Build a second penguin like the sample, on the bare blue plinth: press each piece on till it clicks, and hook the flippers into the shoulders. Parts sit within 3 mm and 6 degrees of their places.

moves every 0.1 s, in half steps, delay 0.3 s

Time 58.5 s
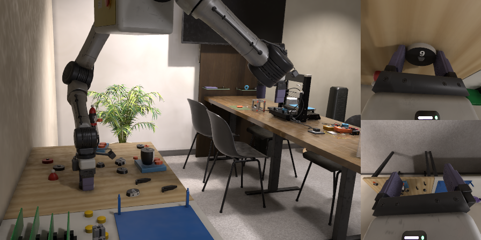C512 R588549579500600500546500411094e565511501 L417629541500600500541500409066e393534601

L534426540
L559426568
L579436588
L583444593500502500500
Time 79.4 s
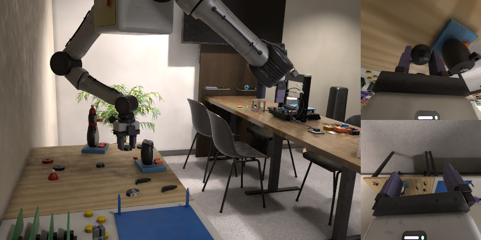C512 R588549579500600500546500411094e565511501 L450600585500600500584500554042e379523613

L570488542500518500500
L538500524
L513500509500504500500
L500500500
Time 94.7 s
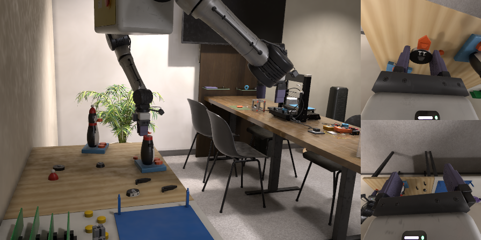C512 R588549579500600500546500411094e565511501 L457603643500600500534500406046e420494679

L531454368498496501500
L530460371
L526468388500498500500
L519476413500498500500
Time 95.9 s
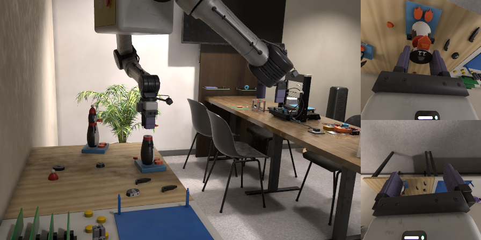C512 R588549579500600500546500411094e565511501 L468585596500600500538500408046e432516665

L500524500500500500500
L500518500
L500516500
L501516502
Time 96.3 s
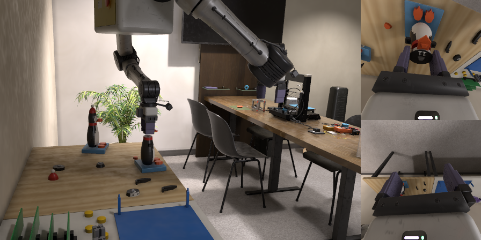C512 R588549579500600500546500411094e565511501 L467592596499600500538500408046e433518664

L500520500
L498526501
L498526501
hold
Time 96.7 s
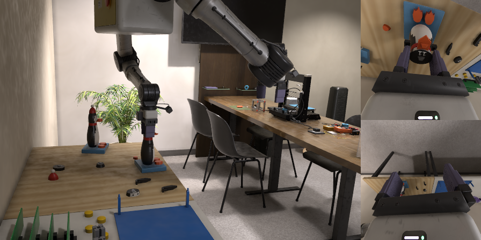C512 R588549579500600500546500411094e565511501 L467594596499600500538500408046e433518663

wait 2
L498514501
L500504500500500500510
L500502500
L500502500
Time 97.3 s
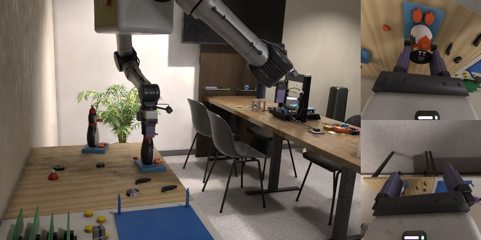C512 R588549579500600500546500411094e565511501 L468594596499600500538500408046e433519663

hold
hold
hold
L500494500
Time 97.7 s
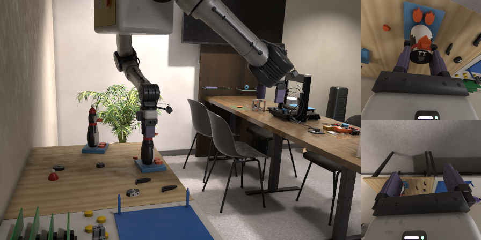C512 R588549579500600500546500411094e565511501 L467594596499600500538500408051e433519663

L499474502500492500500
L495452510500480500500
L477448536500456500500
L460462564500432500480
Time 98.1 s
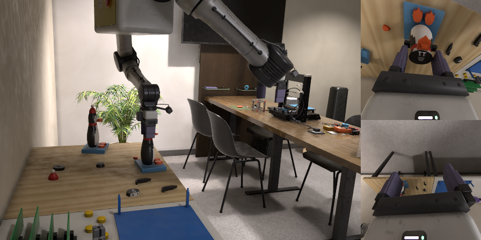C512 R588549579500600500546500411094e565511501 L467593595499600500538500408056e432518664

L448500579500414500500
L450542579500408500500
L461580561500408500500
L473600545502410499500
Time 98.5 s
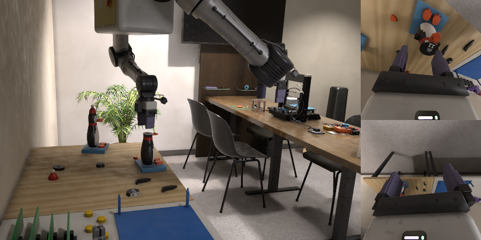C512 R588549579500600500546500411094e565511501 L462584604500600499569500428056e419508670

L480612531502410499500
L481612526500410500500
L483600521500420500500
L488580518500434500500
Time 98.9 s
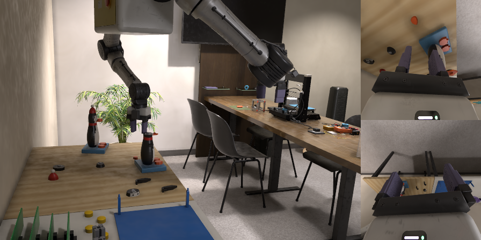C512 R588549579500600500546500411094e565511501 L455601617500600500599500485036e411509666

L495546510500462500500
L497516505500486500500
hold
hold
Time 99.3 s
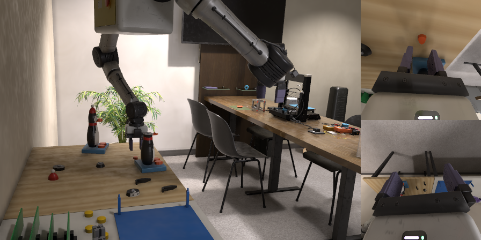C512 R588549579500600500546500411094e565511501 L452621621500600499593500538036e408516658

L501514502
L501530504
L502534501
L502528499
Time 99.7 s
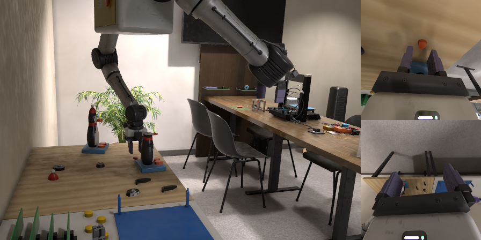C512 R588549579500600500546500411094e565511501 L451621621500600500592500540036e409517658

L500520500
L501512502502500499464
L500506500
hold
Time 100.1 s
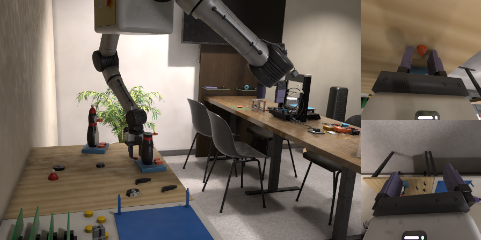C512 R588549579500600500546500411094e565511501 L452628622500600500592500540036e410520655

hold
hold
hold
hold
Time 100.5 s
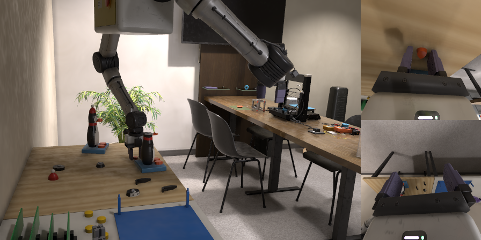C512 R588549579500600500546500411094e565511501 L452629622500600500592499540028e411521655

hold
L500496500
L502474499500492500500
L502446499500480500500
L507416494500454500500
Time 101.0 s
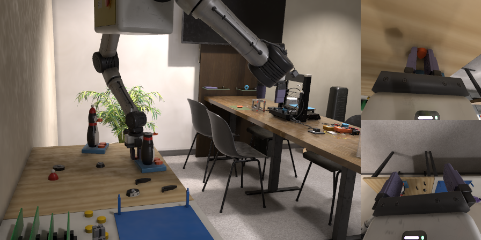C512 R588549579500600500546500411094e565511501 L452629622500600500592500540020e410520655

L515396487500430500500
L523384479498416501500e465466514
L528378475498410501500e472472510
L537384469500408500500
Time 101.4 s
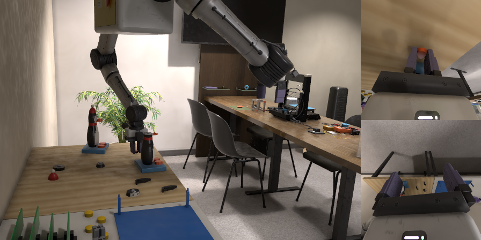C512 R588549579500600500546500411094e565511501 L453616621500600500581499559020e404514658

L547394460500408500500
L565420442500410500500
L578446432500412500500
L578474430500422500500
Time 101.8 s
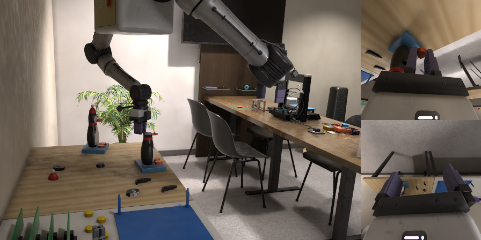C512 R588549579500600500546500411094e565511501 L459592615500600500529500596020e399512658

L565494442500438500500
L537502469500464500500
L513502488
hold
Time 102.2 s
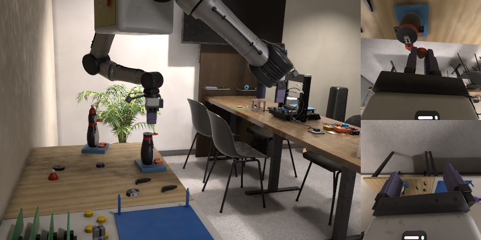C512 R588549579500600500546500411094e565511501 L474582602500600500472500596020e404528641

hold
L500516500500498500500
L500530500
L500534500
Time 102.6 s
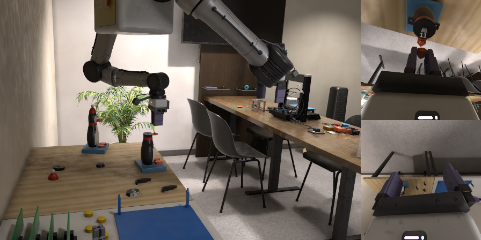C512 R588549579500600500546500411094e565511501 L477583599500600500462500592020e405529638

L500530500
L500522500
L499516498
L499512498
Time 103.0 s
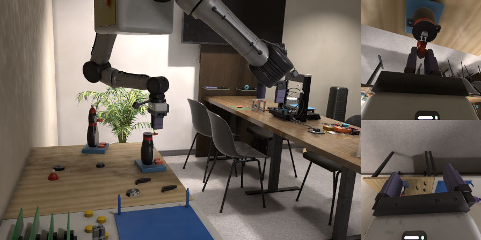C512 R588549579500600500546500411094e565511501 L477588599500600500461500592020e405530637

L500510500
L500508500
L500512500499500502500
L500518500499500504500
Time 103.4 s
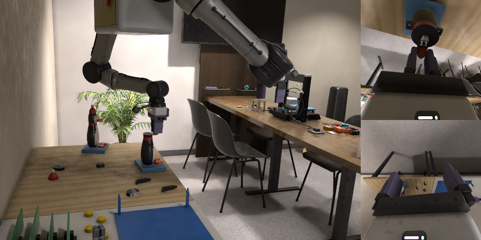C512 R588549579500600500546500411094e565511501 L477591599500600500461500592020e405531636

L500524500499500504500
L498524501
hold
L498522499
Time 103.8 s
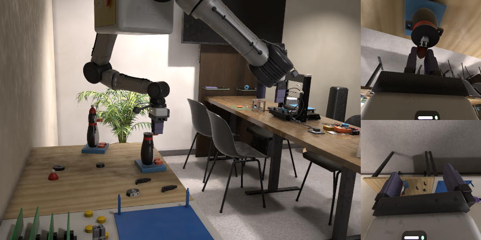C512 R588549579500600500546500411094e565511501 L477592600498600499461500592020e406531636

hold
L498520499
L498512499500500500500
L500502500500500500510
L500502500
